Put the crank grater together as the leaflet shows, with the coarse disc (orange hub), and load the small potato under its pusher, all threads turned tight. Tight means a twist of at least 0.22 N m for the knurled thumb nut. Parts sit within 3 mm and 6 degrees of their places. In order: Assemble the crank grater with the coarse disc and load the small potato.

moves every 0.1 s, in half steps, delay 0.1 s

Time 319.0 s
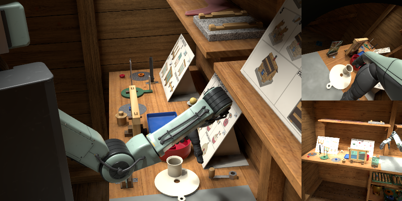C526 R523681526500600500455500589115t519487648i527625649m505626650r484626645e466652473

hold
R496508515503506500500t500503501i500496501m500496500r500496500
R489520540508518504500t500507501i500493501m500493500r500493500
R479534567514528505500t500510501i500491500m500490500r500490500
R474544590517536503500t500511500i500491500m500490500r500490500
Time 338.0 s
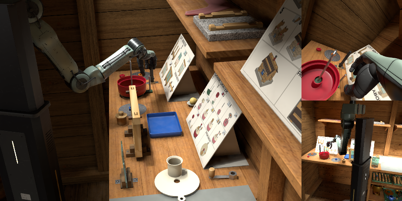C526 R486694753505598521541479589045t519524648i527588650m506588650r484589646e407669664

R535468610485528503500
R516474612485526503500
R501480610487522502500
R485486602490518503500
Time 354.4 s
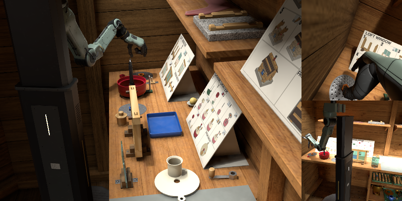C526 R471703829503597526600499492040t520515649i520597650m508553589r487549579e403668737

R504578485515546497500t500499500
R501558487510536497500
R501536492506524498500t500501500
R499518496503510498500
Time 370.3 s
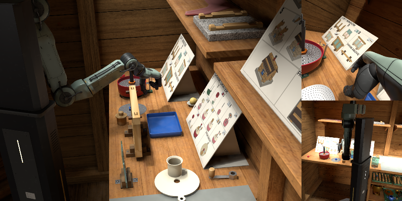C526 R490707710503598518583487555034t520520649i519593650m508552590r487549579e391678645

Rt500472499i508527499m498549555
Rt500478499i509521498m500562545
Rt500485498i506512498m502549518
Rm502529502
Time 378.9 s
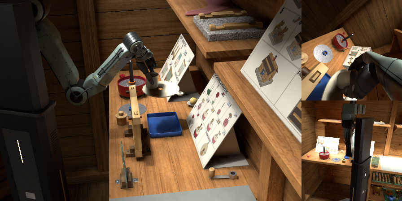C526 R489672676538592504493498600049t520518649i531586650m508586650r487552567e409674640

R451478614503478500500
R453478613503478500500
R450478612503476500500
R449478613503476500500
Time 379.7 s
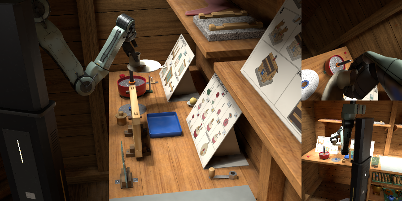C526 R468664724535592516462498592049t520518649i531586650m508586650r487552567e412671657

R442486611501474502500
R441490609501474502500
R440496605502474499500
R443506595502476499500t503525496i497486497m500487496
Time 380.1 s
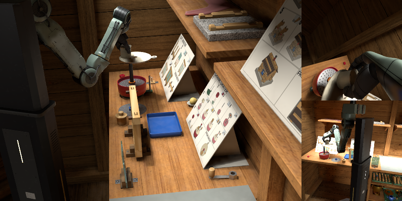C526 R455661748531593521445499584049t520518649i531586650m508586650r487552567e413667670

R461526562501484502500
R479544530501492502500
R493556507503496500500
R500556500
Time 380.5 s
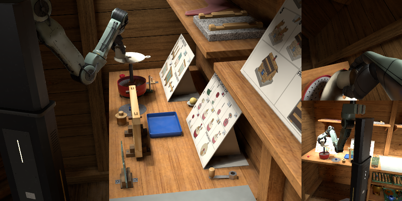C526 R448669760528593524437499577049t521518649i530586650m508585650r487552567e410666676

R500548500
R498538501
R499532498t500525495i499487497m500488496
R500522500
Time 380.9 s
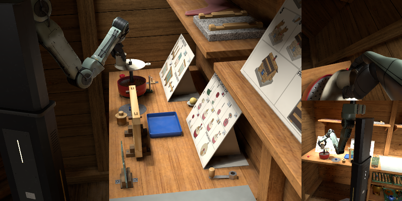C526 R448680760528593525436498577049t521518649i530586650m508585650r487552567e406670671

R500512500
hold
R499500498
hold
hold
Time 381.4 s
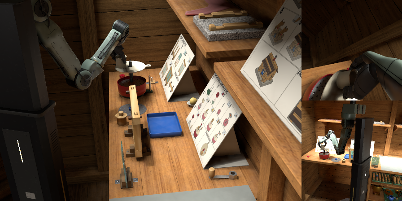C526 R448681760528593525436498577049t521518649i531586650m509585650r487552567e405670670

R500498500
hold
hold
R500526500499498496500t499525496
R501552502500494493500
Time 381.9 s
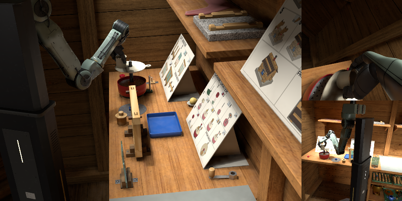C526 R448682760528593525436498577049t521518649i531586650m508585650r487552567e405671670

R498558501
R500550500
R499540498
R499532498
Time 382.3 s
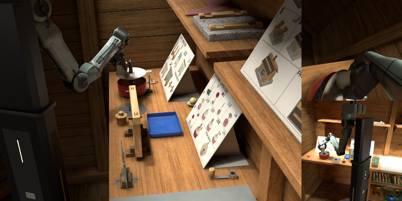C526 R448693760530592526434500575049t520518649i531586650m509586650r487552567e402672667

R499534498
R499536498
R499528498
R500520500
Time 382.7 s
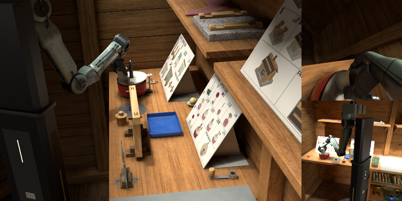C526 R448702760530592526434500576049t520518649i531586650m509585650r487552567e400674664

R503514500
hold
hold
hold
hold
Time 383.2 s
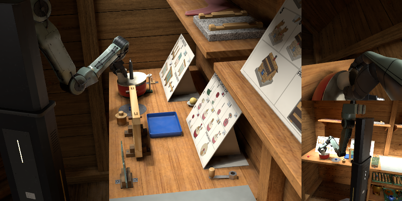C526 R448703760531592526435501576049t520518649i531586650m509586650r487552567e399674664

R504490499498496501500
R505476496498492501500t502525496
R504478499501494502500
hold
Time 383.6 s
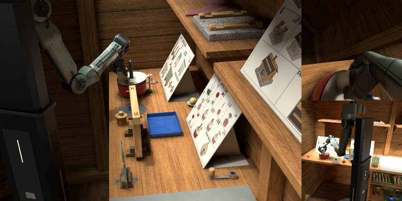C526 R448700759530592526432501574049t521518649i531586650m509585650r487552567e400673665

hold
hold
hold
hold
R500502500
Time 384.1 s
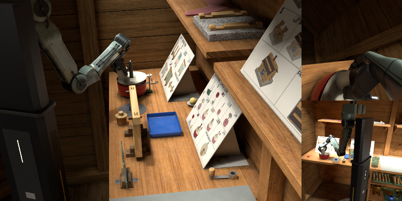C526 R448700760529592527432500573049t521518649i531586650m509585650r487552567e401673665

R500504500
R498506501500502500500t499525496
R498504501500506500500
R500504503500506500500
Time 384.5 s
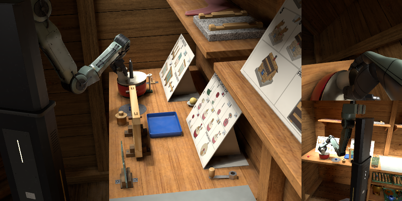C526 R448701760530592526433500575049t520518649i531586650m509585650r487552567e401673665

R500504503500506500500
hold
hold
hold
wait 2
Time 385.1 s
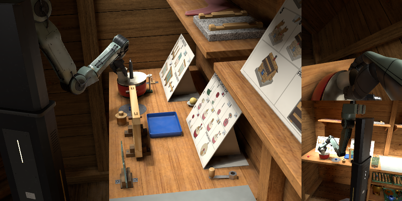C526 R448701760530592525436500577049t519518649i531586650m509586650r487552567e400674665

R500490500
R500484500
R500486497500492500500
R500494497500484500500t502526496
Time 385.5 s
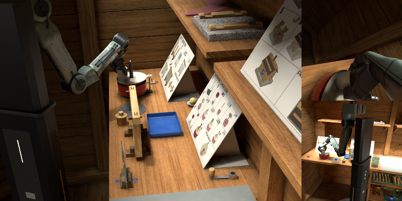C526 R448699760530592526434500575049t519518649i531586650m509586650r487552567e400673665

R500498497
R502498499500496500500
hold
hold
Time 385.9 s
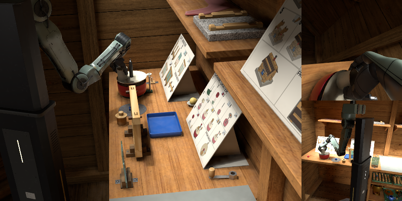C526 R448699760528592527430500572049t520518649i531586650m509586650r487552567e402673666

hold
R498502501500504500500
R498502501500508500500
hold
hold
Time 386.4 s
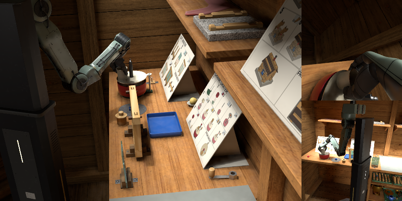C526 R448699760529592526432500574049t520518649i531586650m509586650r487552567e401673666

hold
hold
hold
R500506500
R500510500
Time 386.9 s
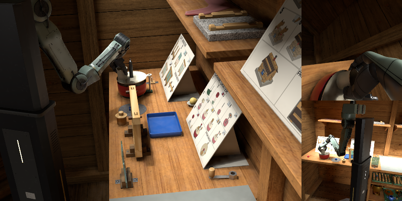C526 R448700760529592526433500574049t520518649i531586650m509586650r487552567e401673665

R499512498
R500512500
hold
hold
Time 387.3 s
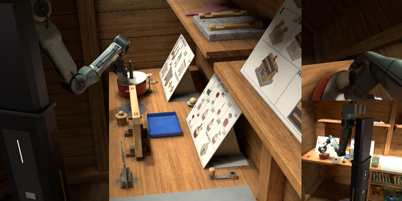C526 R448702760529592526433500574049t520518649i531586650m509586650r487552567e400673665

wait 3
R500500500
R497500500
R497500500500502500500
R496500501
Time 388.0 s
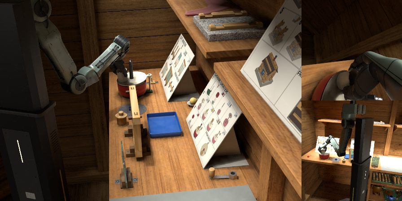C526 R448702759530592526433501574049t520518649i531586650m509586650r487552567e400673665

hold
R497500500
hold
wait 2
R501500502499500506500
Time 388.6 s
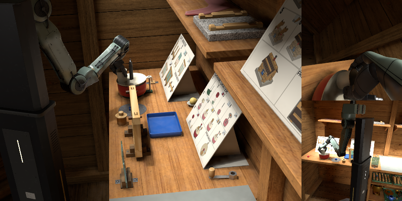C526 R447702759530592526434501575049t520518649i531586650m509585650r487552567e399674664

R505500504497500507500
R504506502498500504500
R503512500
R500510500
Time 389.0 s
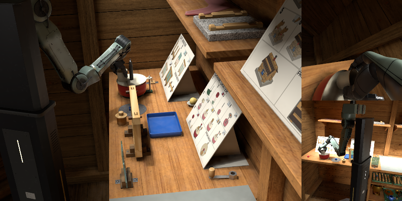C526 R448703760527593524434499575049t520518649i531586650m509585650r487552567e401673665

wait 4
R500502500t500513499i499494499m500494498
Rt501500500i500499500m500499500
Rt500499500i500501500m500501500
hold
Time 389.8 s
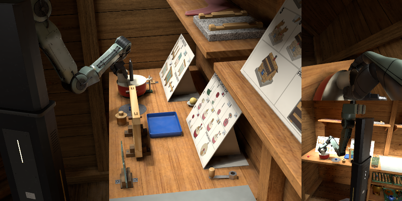C526 R448704760527593524434499575051t520516649i531586650m508586650r487552567e401673665

Rt500500499i500501500m500501500
Rt500499500i500501500m500501500
Rt500496500i500506500m500505500r500500501
Rt500494500i500512500m500513499r500498505
Rt500493500i500513500m500514500r500496508
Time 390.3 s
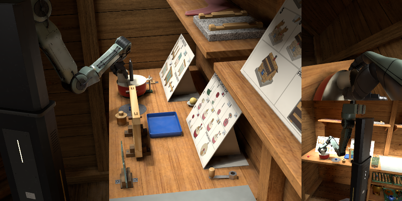C526 R448704760527593524434499575056t520514649i531589650m508589650r487552567e401673665

Rt499492500i500511500m500512500r500497508
Rt499491500i500510500m500510500r500499507
Rt500494500
Rt500498500r500500503
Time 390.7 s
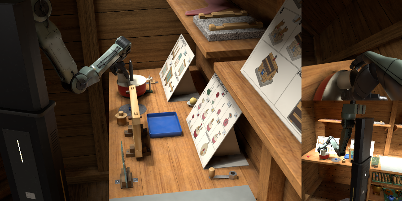C526 R448704760527593524434499575082t519504649i531605650m509605650r487548577e401673665

Rt500501500
R500498500t500502500
hold
hold
hold
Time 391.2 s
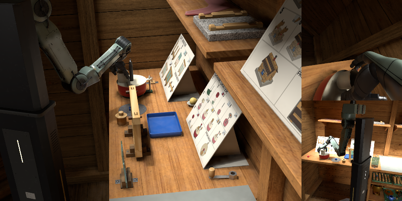C526 R448704760527593524434499575086t519503649i531608650m509609650r487548579e401673665

R500490500
R500474500
R502448499500502500500
R502416496498504501500
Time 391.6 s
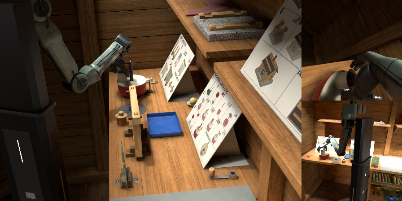C526 R448698760527593524434499575086t519503649i531608650m509609650r487548579e402672666

R517398486498514504500
R540398466499532508500
R562418446498552511500
R579444431499566513500
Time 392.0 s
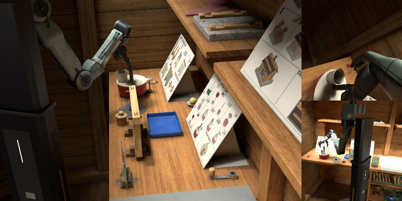C526 R456677752527595517454497589086t519503649i531609650m509609650r487548579e408670668

R591472425501572514500
R598492424502574513500
R602508426504572512500
R603520428505572511500
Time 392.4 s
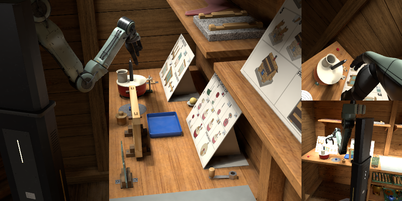C526 R474673737523597507501493600086t519503649i531609650m509609650r487548579e410671664

R604530432507570510500
R604540440507568507500
R605548444508566504500
R605554451510564503500
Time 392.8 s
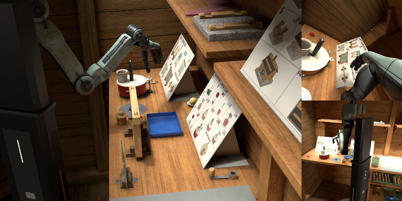C526 R497680723517599502552490585086t519503649i531609650m509609650r487548579e411671658

R604558460508560501500
R606564466507558500500
R602568478508556497500
R596570490508550497500
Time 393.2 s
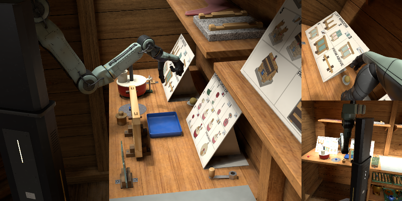C526 R520693714514599501584487552086t519503649i531609650m508609650r487548579e415670658

R586566500506542495500
R575560508506536495500
R563556516505530494500
R555550522504524495500
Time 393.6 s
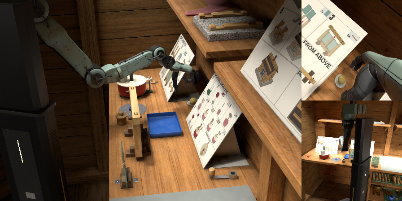C526 R540709715516599502597484521086t519503649i531609650m509609650r487548579e426663664

R544542523502520496500
R530530518502514496500
R515518511500506497500
R506508505
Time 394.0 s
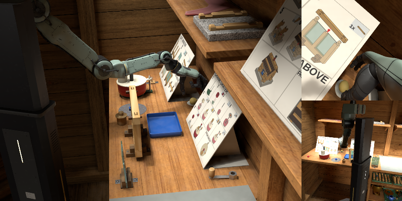C526 R548716718517599501598483510086t519503649i531609650m509609650r487548579e433657669

hold
hold
hold
hold
R498508497t500502500i500497500m500497500
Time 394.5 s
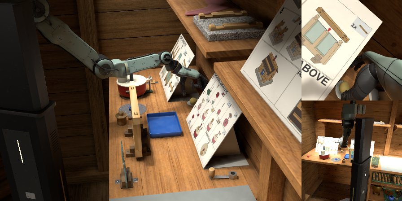C526 R548716719518598501598482510086t519503649i531609650m509609650r487548579e433656669

R495516494500502500500t500505500i500495500m500495500
R495520494i500495500m500495500
R496518495503500500500t500505500i500495500m500495500
R496520495t500504500i500495500m500495500
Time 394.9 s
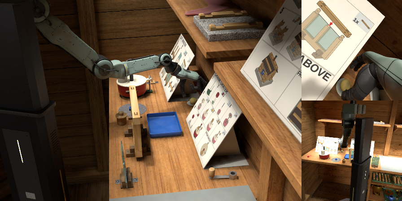C526 R547719717517598501598482509077t520508649i531604650m508604650r487548579e433657669

R496522495t500504500i500495500m500495500
R498520497t500504500i500495500m500495500
R499518498t500504500i500495500m500495500
R499516498t500504500i500495500m500495500
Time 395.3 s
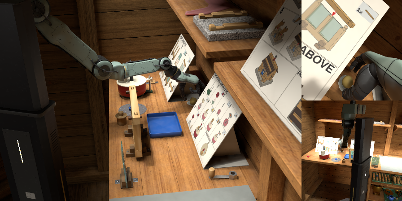C526 R547723717517598502598483509067t520512649i531598650m508598650r487548579e433657668

R500512500t500504500i500495500m500495500
R500508500t500504500i500495500m500495500
R500506500t500504500i500495500m500495500
R500504500t500504500i500495500m500495500
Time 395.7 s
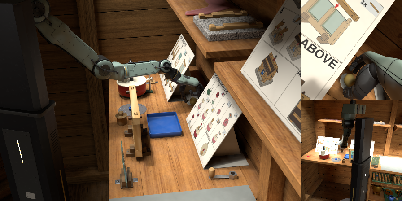C526 R547726717517598502598483509056t520517649i531592650m508592650r487548579e433657669

R500504500t500504500i500495500m500495500
Rt500505500i500495500m500495500
Rt500505500i500495500m500495500
Rt500505500i500495500m500495500
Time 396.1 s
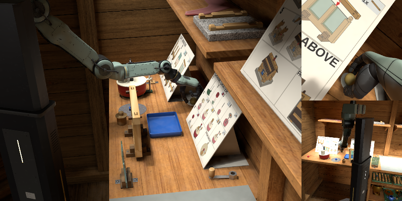C526 R547727717517598502598483509046t520521649i531585650m508586650r487548579e433657669

Rt500505500i500495500m500495500
Rt500505500i500495500m500495500
Rt500506500i500495500m500501500
Rt500506500i500500499
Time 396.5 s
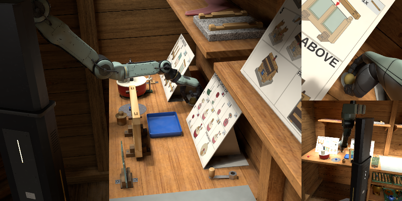C526 R547727717517598502598482509035t520525649i531579650m508580650r487548579e433657669

Rt500503499i500498499m500497499
Rt501507499i499495499m500494499r500500498
Rt501510498i499492499m500492498r500500496
Rt501512497
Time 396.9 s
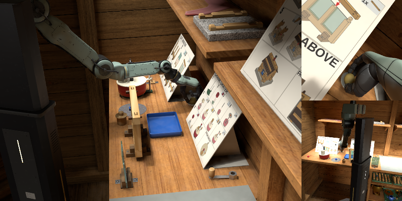C526 R547727717517598502598483509033t519527649i531578650m508580650r487549578e433657669

Rt501513497i499493498r500500496
R500494500r500500497
R500484500t501513498r500500497
R500466500m499494498r500501497
